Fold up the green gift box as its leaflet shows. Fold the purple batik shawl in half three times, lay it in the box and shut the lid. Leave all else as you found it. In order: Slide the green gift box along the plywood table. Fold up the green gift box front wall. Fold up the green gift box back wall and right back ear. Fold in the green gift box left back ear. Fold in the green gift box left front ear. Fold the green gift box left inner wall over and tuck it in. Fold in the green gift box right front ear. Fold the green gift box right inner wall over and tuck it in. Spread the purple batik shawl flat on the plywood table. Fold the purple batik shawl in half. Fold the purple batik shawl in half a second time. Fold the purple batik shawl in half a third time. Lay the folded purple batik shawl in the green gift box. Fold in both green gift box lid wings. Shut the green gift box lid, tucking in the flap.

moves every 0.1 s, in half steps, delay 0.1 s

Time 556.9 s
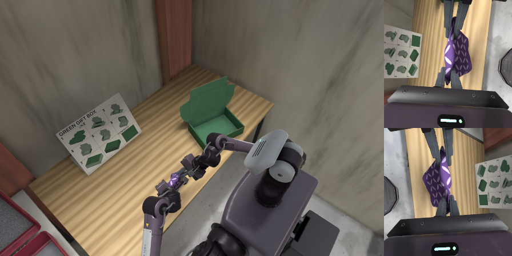C551 R488769394437577507438444554007e592752414 L473769377481576562564557449012e466747268

hold
hold
hold
hold
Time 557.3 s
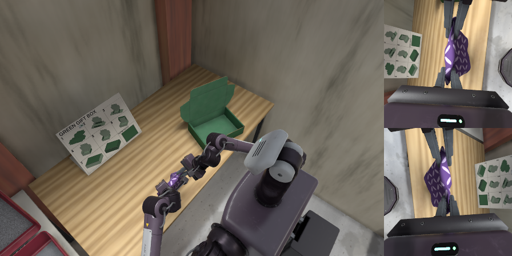C551 R488769394437577507438444554007e592752414 L473769377481576562564557449012e466747268

hold
hold
hold
hold
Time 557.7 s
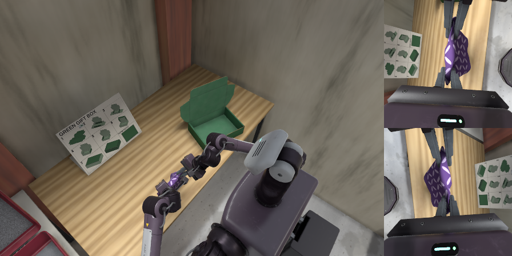C551 R488769394437577507438444554007e592752414 L473769377481576562564557449012e466747268

hold
B502495497
B506487493
B510477488
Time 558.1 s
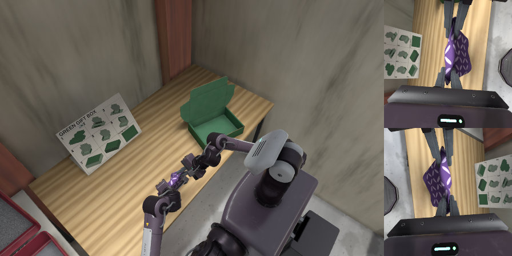C551 R488769395437577508438443555007e592752415 L474769378482576562564558449012e466747269

B513467482
B515459478
B518453475
B520448472
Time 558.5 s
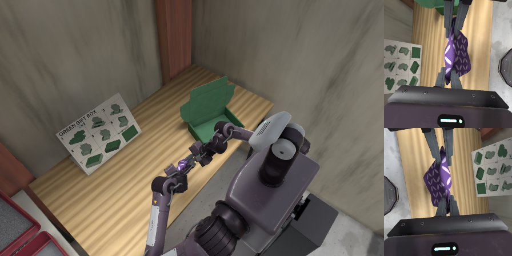C551 R499769416437577511441444558007e602752427 L483769400485576563561557445012e468747288

B522443469
B523439467
B523438466
B523439466
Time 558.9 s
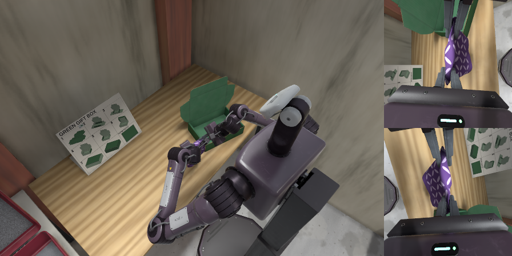C551 R518769448439577517447444564007e622752448 L502769433492576564555557439012e475747322

B522440467
B521443469
B520448472
B518454475
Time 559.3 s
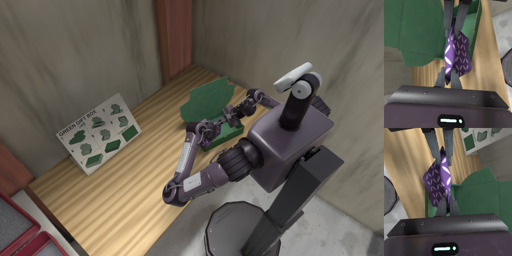C551 R542769478440577523454444569007e645752468 L524769465498576565548557434012e487747358

B516460478
B512469483
B509478488
B505487493
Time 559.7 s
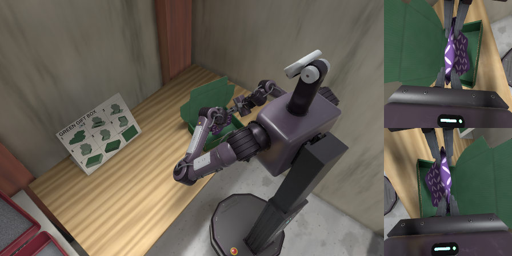C551 R558769496442577527458444571007e662752481 L540769484502576565544557431012e496747381

hold
hold
hold
hold
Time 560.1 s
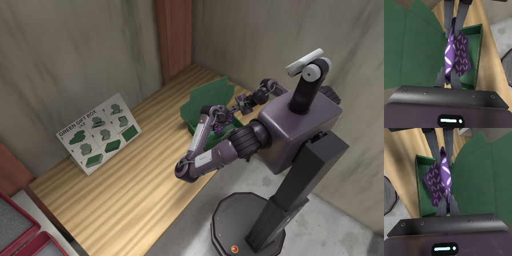C551 R560769497442577527459444572007e665752483 L541769486503576565544557431012e498747386

hold
hold
hold
hold
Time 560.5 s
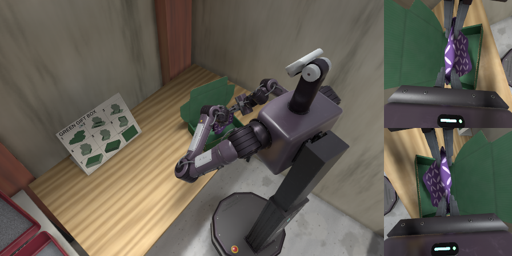C551 R560769497442577527459444572007e665752483 L541769486503576565544557431012e498747386

hold
hold
hold
hold
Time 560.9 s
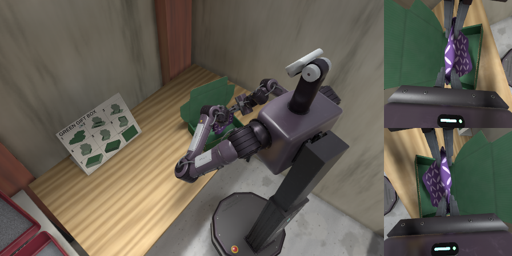C551 R560769497442577527459444572007e665752483 L541769486503576565544557431012e498747386

R497504505502500502500 L499504504502500502500
R493508511505500503500 L495508511505500503500
R492510515507498505500 L492510517506498503500
R491510519509498505500 L491512519509498505500
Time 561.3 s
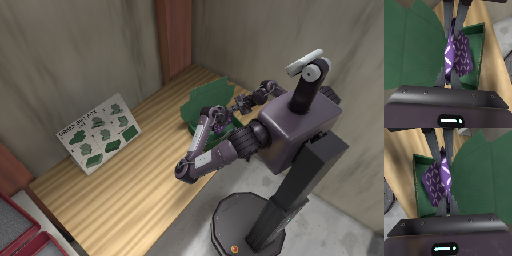C551 R559770500441575529459441569007e668752481 L540770489501574567543560433012e499747384

R489514524509498507500 L489514520511498507500
R487516526511498509500 L487516522513498506500
R485518526511498509500 L487518526513498506500
R486520528513498508500 L488520528513498508500
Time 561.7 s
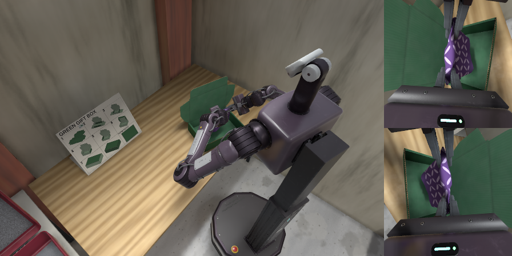C551 R556773505437571533461435565007e674751481 L537773493497570572541566438012e497746379

R486524530513498508500 L486524528515498508500
R488526528514498510500 L485526526515498508500
R487528526514498510500 L485526524516498510500
R489530526516500510500 L489528524516498510500
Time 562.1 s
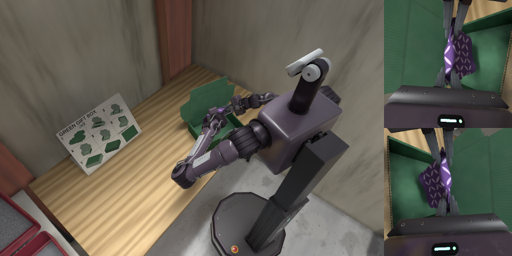C551 R552779512432562539464425556007e679748481 L534779500491561579537576446012e495743378

R489530524514500510500 L489530522515500508500
R491530521513500508500 L489530522515500508500
R491528519513500508500 L490530517513498508500
R492528517513500508500 L492528515511498509500
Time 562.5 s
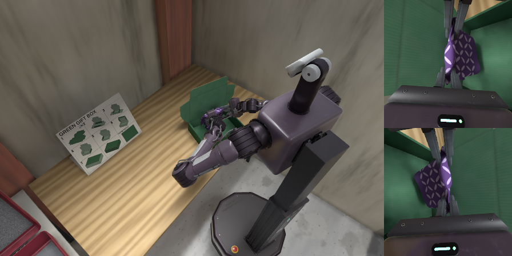C551 R550785517429554545469419549007e679748481 L531785505487552584533582454012e496744380

R494526513511498509500 L496526513511500507500
R493524511509498507500 L495524511509500505500
R495522509507500505500 L497522508507500505500
R497518506506500503500 L497518506507500505500
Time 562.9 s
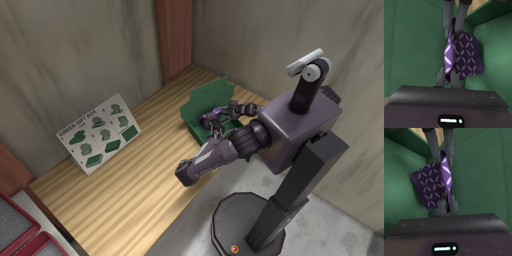C551 R548791521426547548473414542007e677750479 L530791508484545588529587460012e499747382

R500508502505500503500 L498510502
R500502500
hold
hold
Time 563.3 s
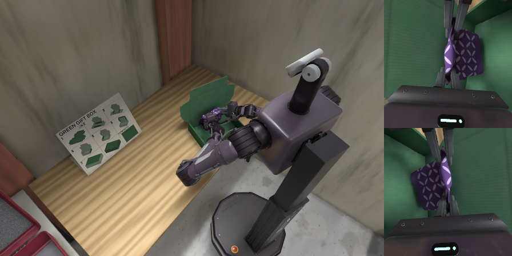C551 R548792521425544549474412540007e676751479 L529792509484543589528588462012e500748383

R502500498
hold
L502500498
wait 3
R498498502498502498500 L500500502498500498500
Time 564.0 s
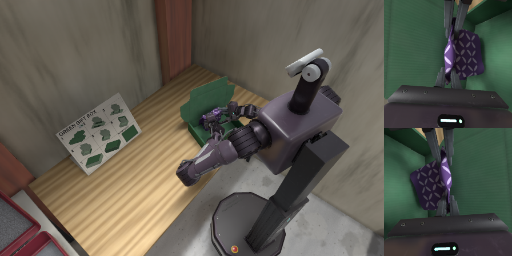C551 R548792521425545549474412540007e676751479 L529792509484543589528588462012e500748383

R495496507493502495500 L497498506493500495500
R493496511489502493500 L494498513489502493500
R493498511487504492500 L492498513487504492500
R493500511484504490500 L492498513484506490500
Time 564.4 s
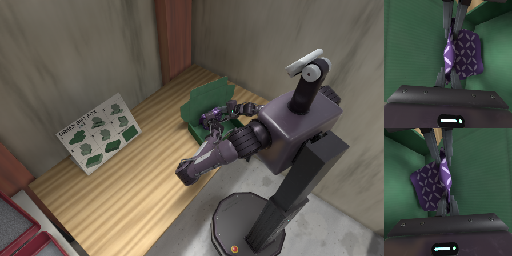C551 R547792523427549547472415545007e675751480 L529792511485548587530586458012e499747384

R493500511483504490500 L492498515482506488500
R493502511480506489500 L492502515480506489500
R495502511480508489500 L492502513480506489500
R495504509483506490500 L491504511483506490500
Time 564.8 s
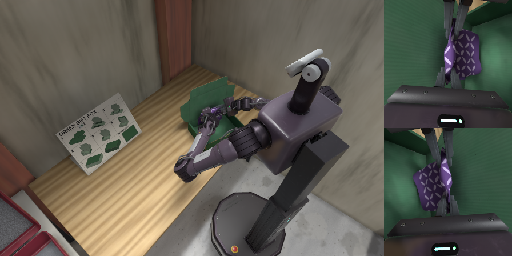C551 R545792526433561543467424557007e670751482 L527792514493559580535577446012e497746387

R497504505487504492500 L495504509485506492500
hold
R500500500
R502500500498500500500 L502500498
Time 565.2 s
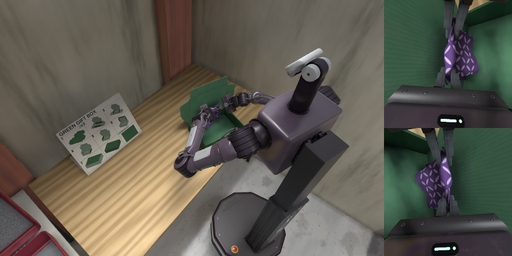C551 R544792527439569539465432565007e664752483 L525792517500568574538568437012e498745392

hold
hold
hold
hold
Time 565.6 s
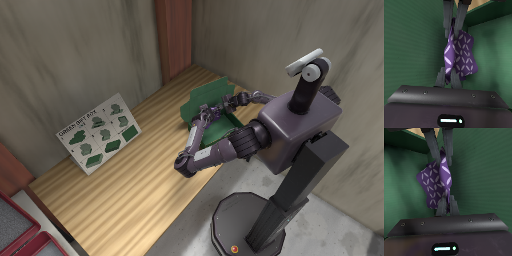C551 R544792528438569538465433565007e664752483 L525792517500568574537568437012e498745392

hold
R501508496 L502508498
R501518496500502500500 L502516498498502498500
R503522495498502500500 L501522496
